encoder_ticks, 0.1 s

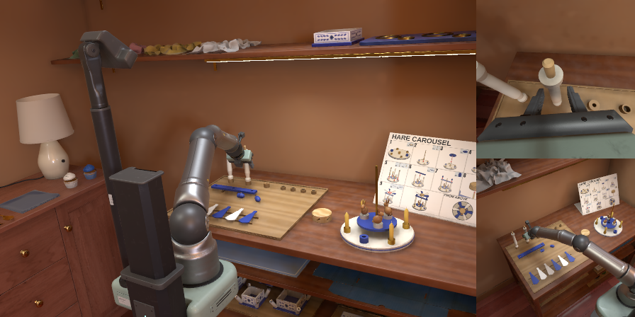R joints -28 63 -11 52 -4 21 20, 839 296 887, 70 12 -71, 17 -98 0, 46. Torso joints 470. Camera -850 -786 1594, 79 53 -32, 52 -85 -10
1735,2764,1919,2645,1998,2291,2273,46,470

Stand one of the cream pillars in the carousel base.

1737,2775,1920,2629,1999,2294,2273,46,470
